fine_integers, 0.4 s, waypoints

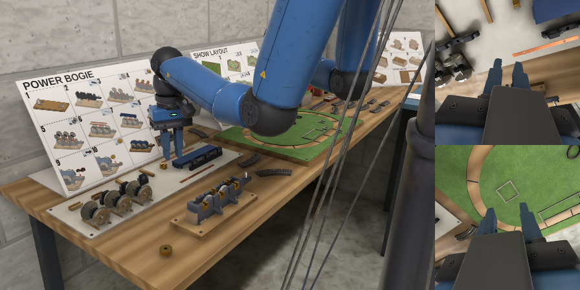R 305 -400 117, 0 0 -100, -64 -77 0, 40. L 458 8 88, -1 0 -100, -70 -71 0, 20. Base. Camera 33 772 460, 34 -86 -37, -93 -37 0
30535,-40033,11723,29527,-10720,-5,3971,45804,792,8796,29044,-11937,-79,2022,0,0,0

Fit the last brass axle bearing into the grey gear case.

30511,-40017,11727,29497,-10826,-30,4050,50997,-4136,6796,30852,-5927,53,2022,36,60,-1
